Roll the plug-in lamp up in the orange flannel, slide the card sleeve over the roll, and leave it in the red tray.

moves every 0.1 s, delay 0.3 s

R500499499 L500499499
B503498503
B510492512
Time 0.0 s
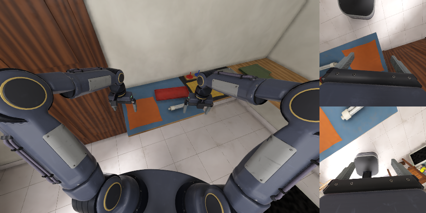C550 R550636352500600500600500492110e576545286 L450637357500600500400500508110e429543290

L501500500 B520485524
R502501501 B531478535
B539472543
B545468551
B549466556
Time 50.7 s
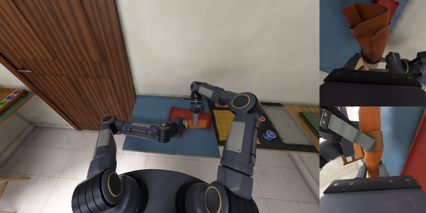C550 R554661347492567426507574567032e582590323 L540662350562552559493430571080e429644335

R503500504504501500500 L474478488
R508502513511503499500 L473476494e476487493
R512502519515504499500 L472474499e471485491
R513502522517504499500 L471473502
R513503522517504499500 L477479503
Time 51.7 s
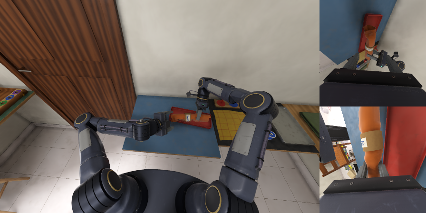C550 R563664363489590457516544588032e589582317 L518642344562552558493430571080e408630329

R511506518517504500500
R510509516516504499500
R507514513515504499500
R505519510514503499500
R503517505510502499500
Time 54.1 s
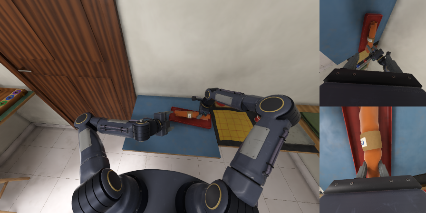C550 R570681376489599503526500597031e597581311 L518642344562552558493430571080e408630329

hold
R500499499
hold
hold
hold
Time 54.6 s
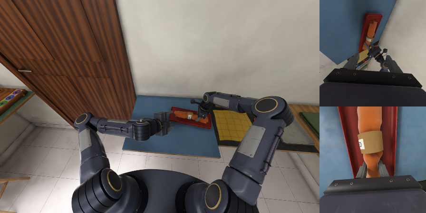C550 R570686376489599503525500597050e597584313 L518642344562552558493430571080e408630329

hold
hold
hold
R499484499
R499470499
R499463498
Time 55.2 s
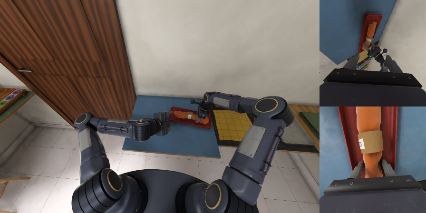C550 R570686376489599503525500597056e597584313 L518642344562552558493430571080e408630329

R500464496500500500524
R500463491
R498461485e502478480
R497461479e503476476
R498462476
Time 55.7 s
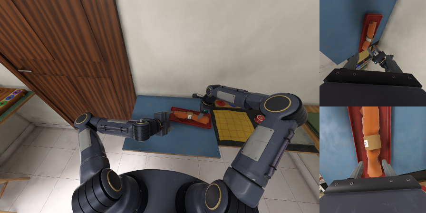C550 R570668374489599503525500597056e597573306 L518642344562552558493430571080e408630329

R498476483
hold
hold
hold
L500499499
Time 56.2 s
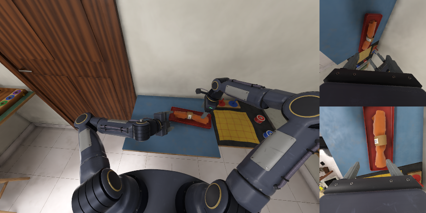C550 R569654366489599503525500597080e597563296 L518642345562552558493430571080e408630330

hold
hold
hold
hold
hold
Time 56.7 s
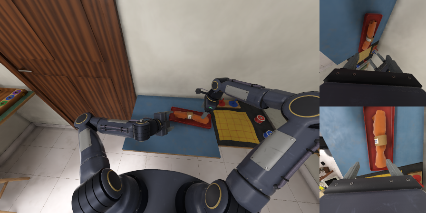C550 R569654366489599503525500597080e597564296 L518642345562552558493430571080e408630330

hold
hold
hold
hold
hold
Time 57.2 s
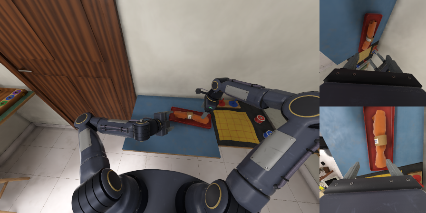C550 R569654366489599503525500597080e597564296 L518642345562552558493430571080e408630330

done
